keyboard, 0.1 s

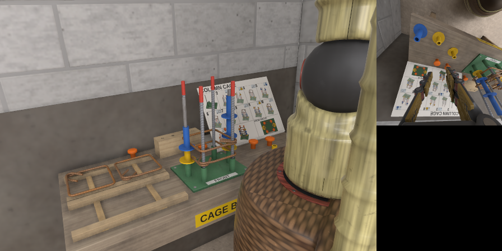R 444 303 982, -43 83 34, -63 -1 -78, 38. Base. Camera 518, -2 35 94, 100 5 0

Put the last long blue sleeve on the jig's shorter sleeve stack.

> d19 f17 w6 e3
